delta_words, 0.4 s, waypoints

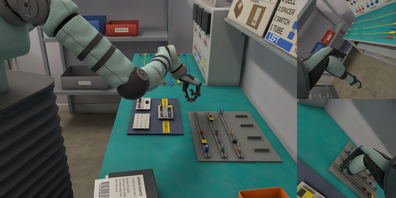R 162 440 947, 1 100 0, 100 -1 -3, 2, tips 13 28 104, 13 49 105, 5 37 60. L -360 255 1283, 0 100 0, -38 0 -92, 81, tips 13 10 103, 18 -89 104, 3 -89 105. Base. Camera 511, -1 42 91, 100 2 0

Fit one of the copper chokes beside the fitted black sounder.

R left 140 down 2 away 44 tipaway 0 close 2t500502500i500499500m500500500 L tipaway 0 B500500500
